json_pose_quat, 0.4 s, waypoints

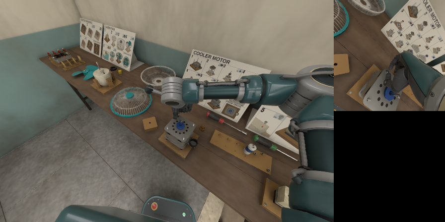R 475 30 127, -13 -5 -99, 96 -25 -11, 5, tips 18 32 106, 19 61 109, 6 44 68, -10 42 60, -21 41 54. Base. Camera 129 14 560, 63 13 -76, 20 -98 0
{"arm": {"position": [0.475, 0.030, 0.127], "rotation": [0.021, -0.788, -0.612, 0.065], "gripper": 0.005, "thumb": [0.018, 0.032, 0.106], "index": [0.019, 0.061, 0.109], "middle": [0.006, 0.044, 0.068], "ring": [-0.010, 0.042, 0.060], "little": [-0.021, 0.041, 0.054]}, "base": [0.000, 0.000, 0.000]}

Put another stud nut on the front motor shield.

{"arm": {"position": [0.474, 0.030, 0.143], "rotation": [0.021, -0.788, -0.612, 0.066], "gripper": 0.008, "thumb": [0.017, 0.032, 0.106], "index": [0.018, 0.064, 0.108], "middle": [0.006, 0.044, 0.073], "ring": [-0.010, 0.040, 0.064], "little": [-0.021, 0.040, 0.058]}}
